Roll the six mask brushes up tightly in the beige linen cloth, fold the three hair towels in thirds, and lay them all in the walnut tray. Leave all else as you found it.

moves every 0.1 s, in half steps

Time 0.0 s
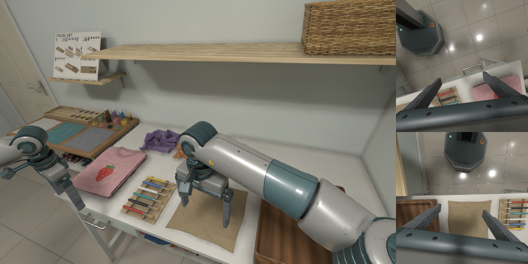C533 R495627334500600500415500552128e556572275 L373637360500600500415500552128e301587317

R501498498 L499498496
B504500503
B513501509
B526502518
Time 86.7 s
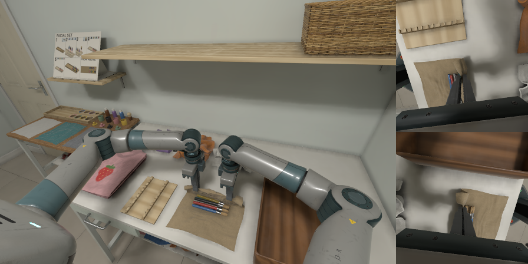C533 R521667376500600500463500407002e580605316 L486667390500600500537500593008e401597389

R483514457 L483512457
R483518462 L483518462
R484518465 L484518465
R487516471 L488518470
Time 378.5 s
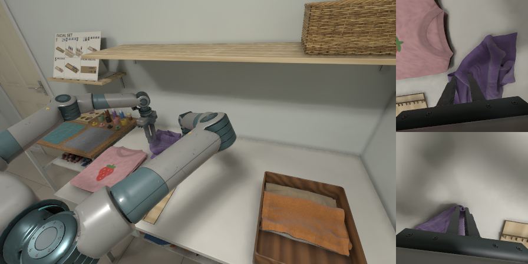C533 R482673445503600507462507408013e506575365 L420660479500600500537500593034e344580440

hold
hold
R497498499
L497498493500500500503
L499498481e501494497
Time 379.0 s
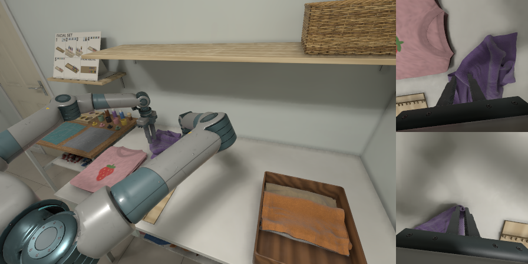C533 R482673445503600507462507408013e506575365 L420660479500600500537500593037e344580440

L501500468500500500503
L502504459
L501512452500500500503
L502522450
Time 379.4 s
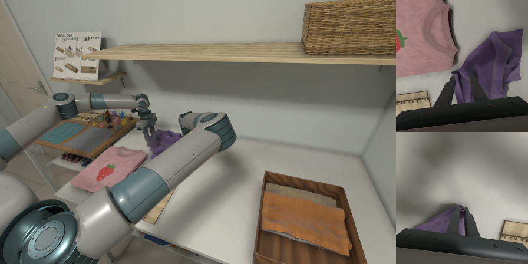C533 R482673445503600507462507408013e506575365 L420661473500600500537500593041e343578440

L501530452499500498511
L501540457
L501546463
L499550470500500500500
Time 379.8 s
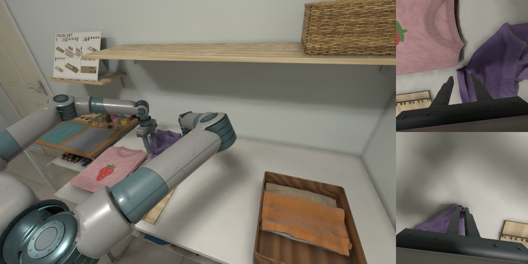C533 R482673445503600507462507408013e506575365 L421668466500600500537500593052e341580441

L500550478e511528500
L499550485e513526500
L498546490
L500540494
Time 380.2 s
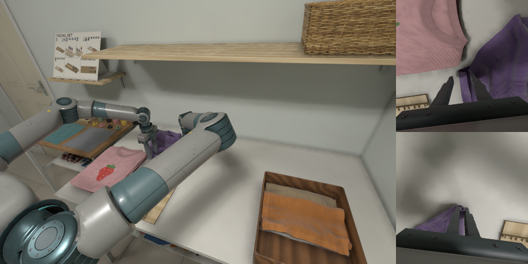C533 R482673445503600507462507408013e506575365 L421675464500600500537500593052e342584441

L499530496
hold
L497506497
hold
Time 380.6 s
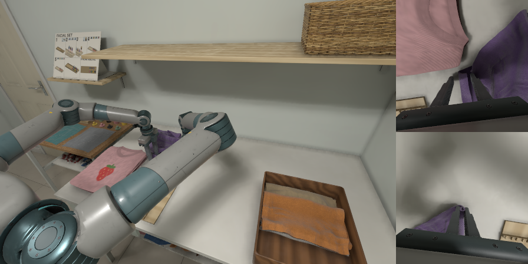C533 R482673445503600507462507408013e506575365 L421679464500600500537500593052e342586441

hold
L497498499
L497498499500500500492
L495494493
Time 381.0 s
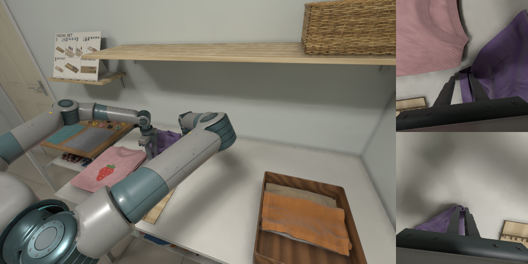C533 R482673445503600507462507408013e506575365 L421679464500600500537500593044e342586441

L493490488500500500493
L492488486
L492492486500500500493
L493496488
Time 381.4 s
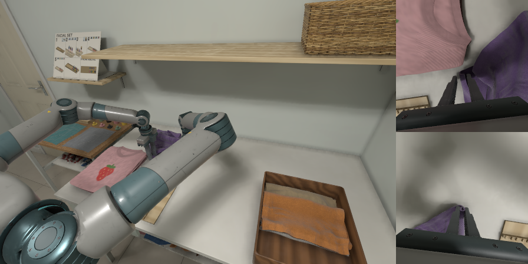C533 R481673445503600507462507408013e506575365 L420678462500600500537500593030e341585442

L493498488500500500492
L493500488
L493502488500500500492
L495504487
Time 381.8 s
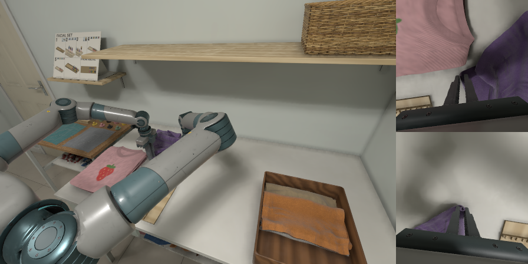C533 R482673445503600507462507408013e506575365 L419678460500600500537500593014e340585442

L494506489
L495504491
hold
hold
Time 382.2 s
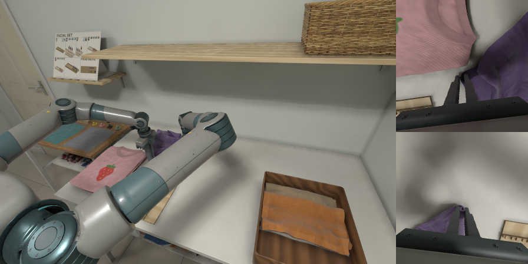C533 R482673445503600507462507408013e506575365 L419679459500600500537500593014e339585442

hold
L499502496
L498508494500500500494
hold
L497504497500500500497
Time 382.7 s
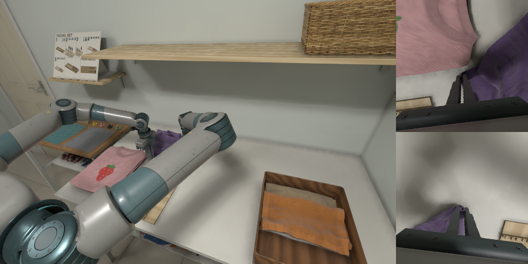C533 R482673445503600507462507408013e506575365 L419680458500600500537500593004e339585442

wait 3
L497502499500500500497
hold
hold
L497502497
hold
hold
R497492499 L498492501502500499500
R497488499502500499500 L500482504504500499500
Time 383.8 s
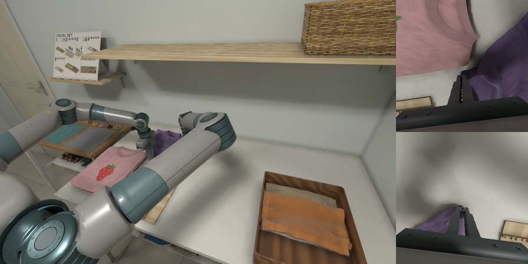C533 R482673445503600507462507408013e506575365 L419680458500600501537499593003e339585442

R497480499506500498500 L501472508507500497500
R496476500507500495500 L502462510509500495500e496476500
R496470500507500495500 L502452512511500494500e493466498
R496466500509500495500 L502446512512500493500
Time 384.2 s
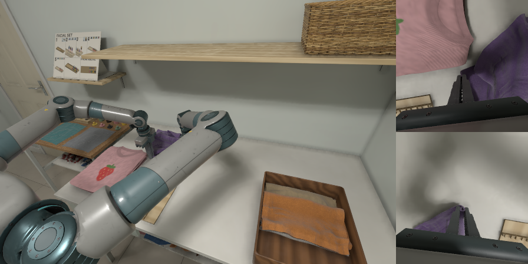C533 R481669445504599510463511408013e507572363 L420675460502600505537495593003e338581442

R495460498511500496500 L503440514515500494500
R496454500513500495500 L503434514517500494500
R495448498515500494500e506468481 L506426515519500493500
R496440500515500494500e505464479 L504420516521500492500
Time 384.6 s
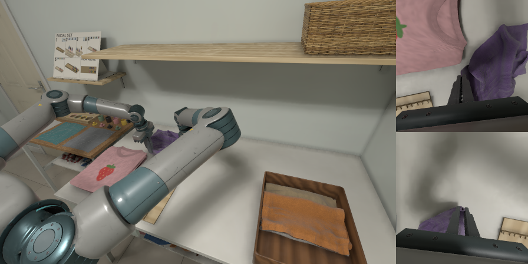C533 R481664445507599516463517409013e509568360 L420666462505599512537487592003e335574441

R496434500519500493500e505460474 L504414516522500492500
R496428500521500492500 L504408516524500491500
R496422500522500492500 L503402514525500488500e480434486
R494416500524500489500 L503396514527500488500
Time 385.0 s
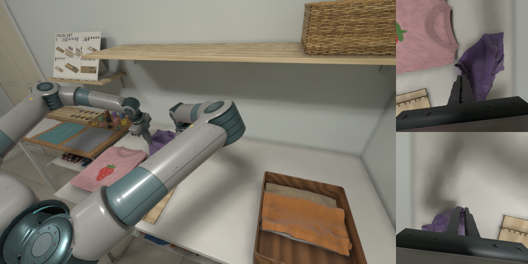C533 R480652445511595528464530412013e510561354 L421651465511596526536471589003e332564440

R495404504525500488500 L503386514532500488500
R496394506529500487500 L501380515534500487500
R499382509534500487500e505452456 L502370516536500487500e475428473
R498372511537500486500e502450454 L500364517537500484500e472426470
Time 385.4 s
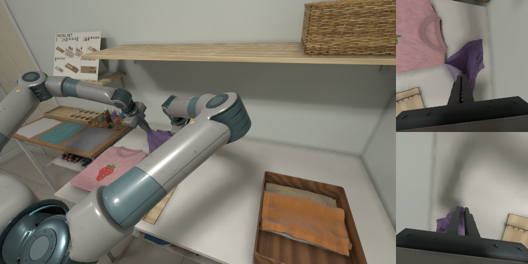C533 R480635446518589542467546418013e511553347 L422632468517588543533453582003e328551436

R499362513540500483500e502450454 L499358515540500483500e473426468
R499356515542500482500e501456457 L499356513543500484500e470430466
R499354513542500482500e501460457 L498354511543500484500e473434468
R500356511542500482500e500464460 L497356510541500484500e474440465
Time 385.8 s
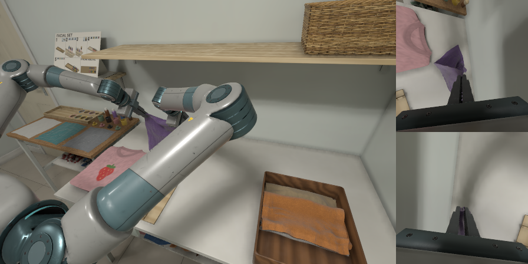C533 R480613449525574562472567431013e512545339 L422608471525574562528433569003e323539430

R498358507540500483500e500468461 L496358506540500483500e475444467
R496362501539500483500e499472464 L496362500539500483500e475448467
R493368498537500486500e500474466 L493366498537500484500e477452468
R493372492536500487500e499478468 L493370494537500486500
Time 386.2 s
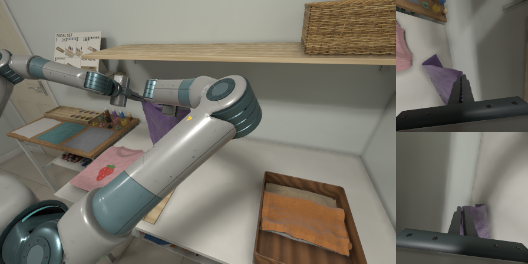C533 R480593450531559575478581446008e512539332 L422588471531559575522419554003e318529424

R492376490536500487497e499480470 L491374493536500487500
R489380487533500485500e498482473 L490378491536500487500
R490386485533500485500e497482475 L489382489534500487500
R487390483531500486500 L489388487531500486500
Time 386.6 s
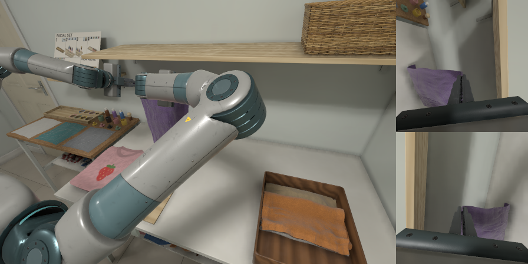C533 R479571448535538586486592464006e512536327 L421566470535538586515407535003e314522419

R489394483530500489497 L489396487529500487500
R488402481526500490500 L490404485527500488500
R488410481524500491500 L491412486526500490500
R489418483524500489500e497488486 L491418486522500492500e492480479
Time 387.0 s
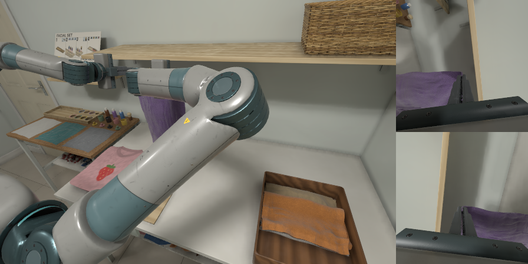C533 R478556446536524590491597478005e511534323 L420551468537523590509403522003e312518415

R492428484520500490500e496488489 L491428486521500492500
R491438486519500493500e496490491 L491438486517500494500
R493458488513500495500 L492458490511500496500
R495478493
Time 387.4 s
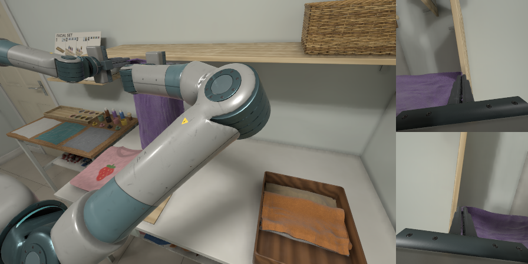C533 R477544443537512592496599489005e511532321 L419539466538511592505401510003e310515412

hold
hold
hold
hold
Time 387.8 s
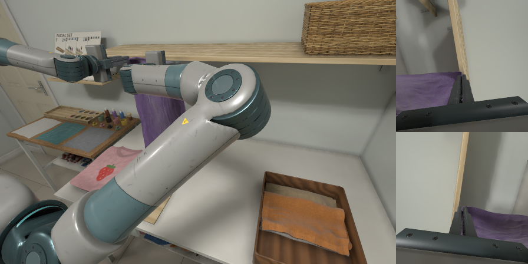C533 R477543443537510592496599490005e511532320 L419538466538511592504401510003e310515412

hold
hold
R494496500
hold
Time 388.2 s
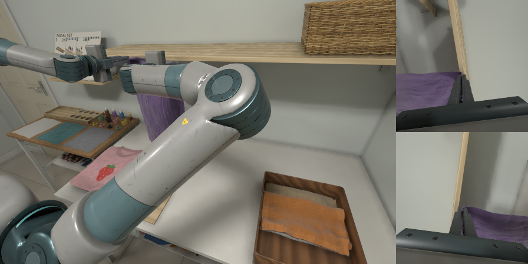C533 R477543443537510592496599490005e511532320 L419538466538511592504401510003e310515412

hold
hold
hold
hold
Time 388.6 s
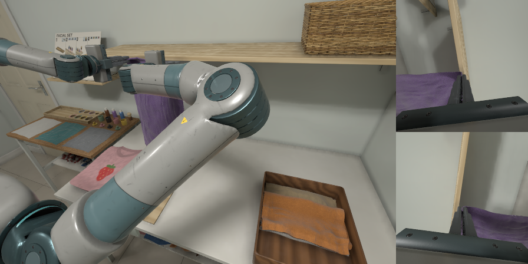C533 R476543443537510592496599490005e511531321 L419538466538511592504401510003e310515412

hold
hold
hold
hold
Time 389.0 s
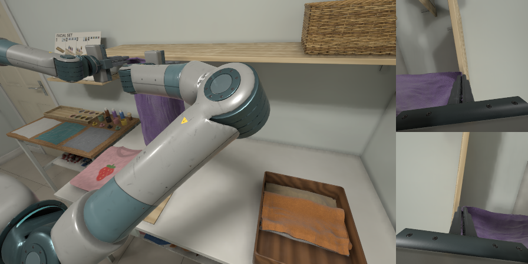C533 R476543443537510592496599490005e511531321 L419538466538511592504401510003e310515412

hold
hold
hold
hold
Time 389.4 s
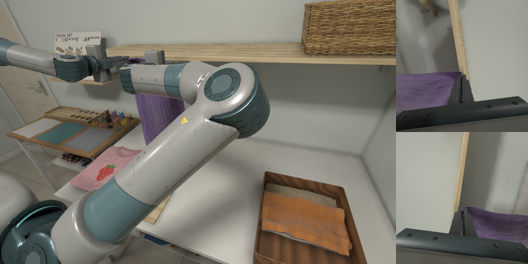C533 R476543443537510592496599490005e511531321 L419538466538511592504401510003e310515412

hold
hold
hold
hold
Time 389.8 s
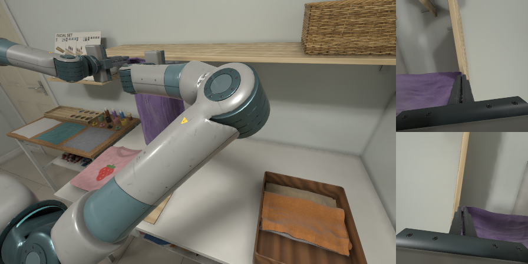C533 R476543443537510592496599490005e511531321 L419538466538511592504401510003e310515412

hold
hold
hold
hold
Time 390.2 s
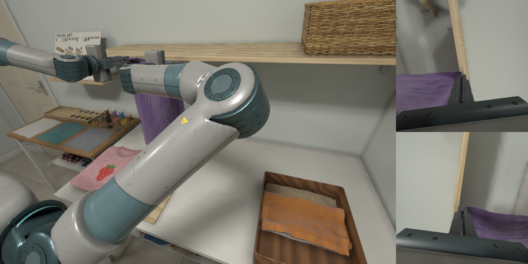C533 R476543443537510592496599490005e511531321 L419538466538511592504401510003e310515412

hold
hold
hold
hold
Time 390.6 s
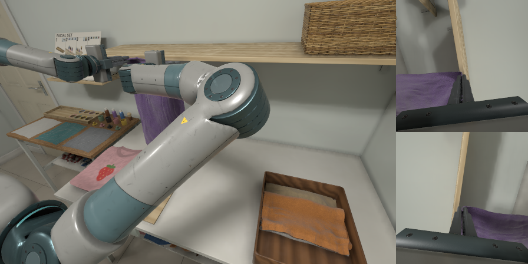C533 R476543443537510592496599490005e511531321 L419538466538511592504401510003e310515412

hold
hold
hold
hold
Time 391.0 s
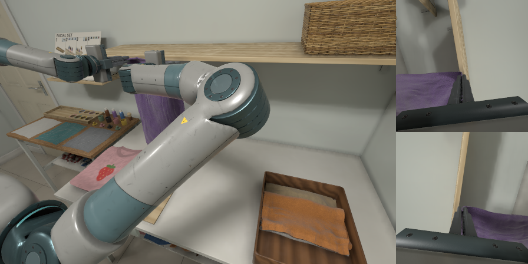C533 R476543443537510592496599490005e511531321 L419538466538511592504401510003e310515412

hold
hold
B500497500
B500488500
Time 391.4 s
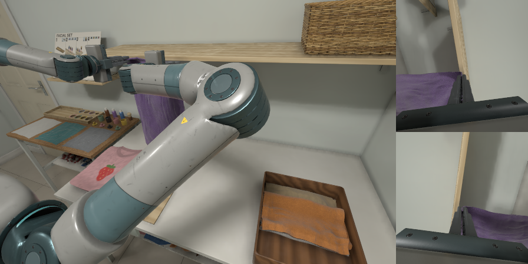C533 R476543443537510592496599490005e511531321 L419538466538511592504401510003e310515412

B500476499
B500464498
B500453498
B500444498
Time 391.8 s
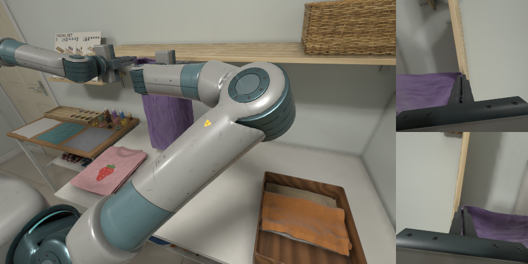C533 R489543438538510592496599490005e524531315 L431538462538511592504401510003e323515407

B500438498
B500434497
B500432497
B500431497
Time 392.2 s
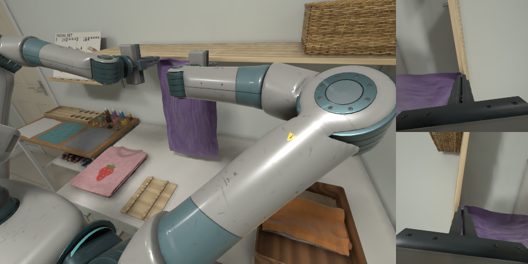C533 R512543429538510592496599490005e549531305 L455538453539511592504401510003e349515398

B500434497
B500438497
B500445498
B500453498
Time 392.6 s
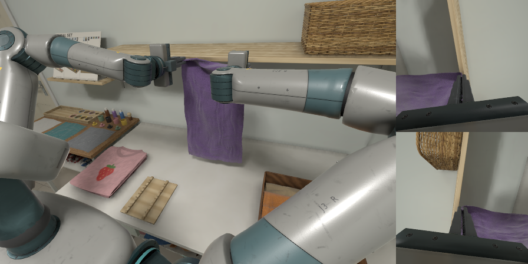C533 R542543417539510592496599491005e573531294 L484538441539511591505401510003e374515389

B500464499
B500476499
B500488500
hold
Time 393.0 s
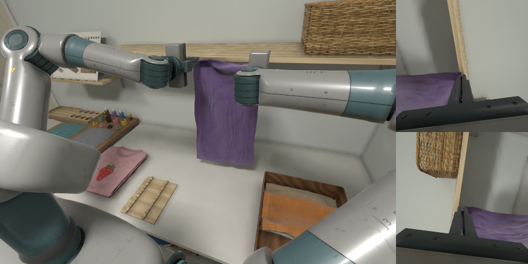C533 R552543412539510591496599491005e583531290 L495538437539511591505401510003e384515385

hold
hold
hold
hold
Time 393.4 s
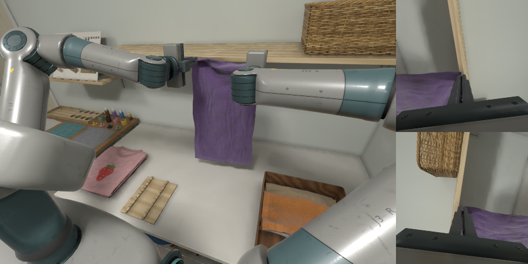C533 R551543413539510591496599490005e583531290 L494538437540511591504401510003e384515385

hold
hold
hold
hold
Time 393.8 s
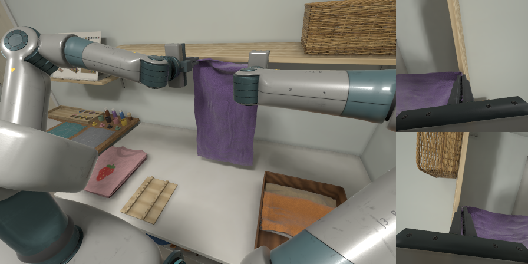C533 R552543413539510591496599490005e583531290 L494538437540511591505401510003e385515385

hold
hold
hold
hold
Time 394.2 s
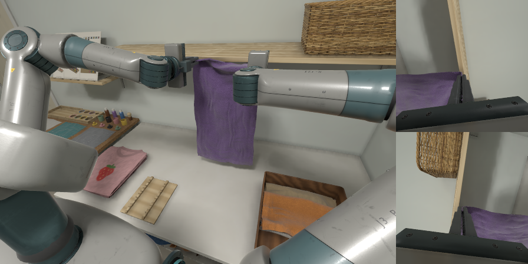C533 R551543413539510591496599490005e583531290 L494538437540511591505401510003e385515385

hold
hold
hold
hold
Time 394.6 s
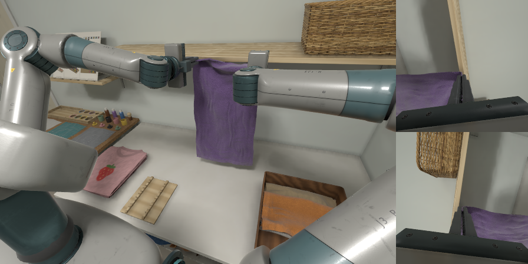C533 R551543413539510591496599490005e583531290 L494538437540511591505401510003e385515385

hold
hold
hold
hold
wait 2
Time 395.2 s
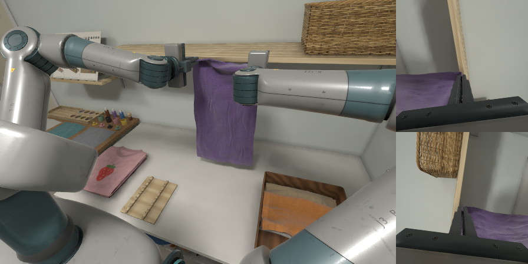C533 R551543413539510591496599490005e583531290 L494538437540511591505401510003e385515385

hold
hold
hold
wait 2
R497500503500500500500 L495502504500500500500
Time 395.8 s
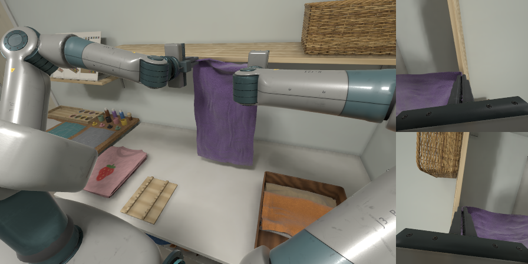C533 R551543413539510591496599490005e583531290 L494538437540511591505401510003e385515385

R497502510498500501500 L493506509498500501500
R496506517496500501500 L491512515
R495510519496500501500 L490516517496500501500
R494514517494500502500 L489518515494500502500
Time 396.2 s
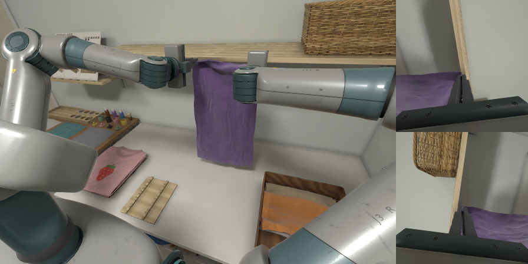C533 R551544415539512591495599489005e583531292 L494540439539512591505401511003e384516386

R495518515494498502500 L490522513493498503500
R496520510493498503500 L490526508491498504500
R494526507491498504500 L491530506491498504500
R494530502489500504500 L493534503489500504500
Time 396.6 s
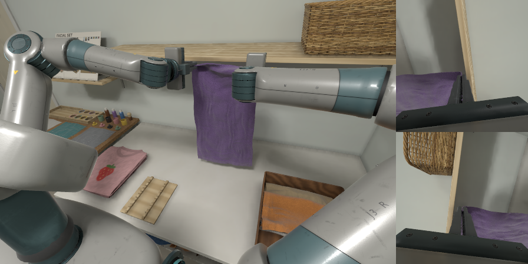C533 R551548417538517591493599485005e582532294 L492545441538517591507402516003e383518388

R496536500487500505500 L493540499487500505500
R494544491483500507500e497498503 L493546492485500506500e505506507
R492552486481500507500 L491552484483498507500
R490558476480500508500 L490558476480498508500
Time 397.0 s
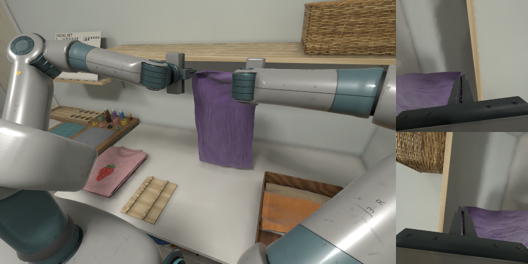C533 R550555417537526589490597476005e582532294 L492552441538526589510403524003e383519389

R486564471476498510500 L486564471476498510500
R483568464474498510500 L483570464474500510500
R479572454470498512500 L479572454472500511500e500504504
R474574441468500513500 L474576441470500512500e498500501
